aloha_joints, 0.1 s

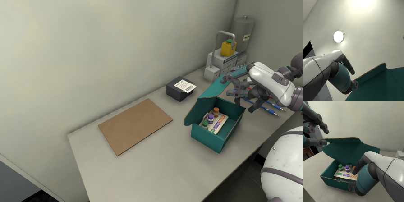R joints 61 26 -19 94 63 -75 24, 799 -102 980, -16 60 -79, 96 26 0, 16, tips 21 32 153, 23 84 155, 9 54 90. L joints 83 25 -65 112 -22 -93 71, 822 27 1129, 74 20 -64, -62 -17 -77, 13, tips 21 -35 153, 23 -80 154, 9 -55 85. Torso joints 469. Base. Camera 581 455 1471, 66 -35 -67, -54 -84 -8
[1.440, 0.439, -1.133, 1.961, -0.379, -1.621, 1.240, 0.11, 0.021, -0.035, 0.153, 0.023, -0.080, 0.154, 0.009, -0.055, 0.085, 1.067, 0.452, -0.336, 1.638, 1.105, -1.314, 0.414, 0.14, 0.021, 0.032, 0.153, 0.023, 0.084, 0.155, 0.009, 0.054, 0.090, 0.469, 0.000, 0.000, 0.000]

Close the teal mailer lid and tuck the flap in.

[1.444, 0.436, -1.117, 1.993, -0.366, -1.652, 1.218, 0.16, 0.021, -0.031, 0.154, 0.023, -0.085, 0.155, 0.009, -0.056, 0.088, 1.113, 0.462, -0.300, 1.581, 1.173, -1.340, 0.389, 0.14, 0.021, 0.031, 0.153, 0.023, 0.084, 0.154, 0.009, 0.055, 0.093, 0.469, 0.000, 0.000, 0.000]
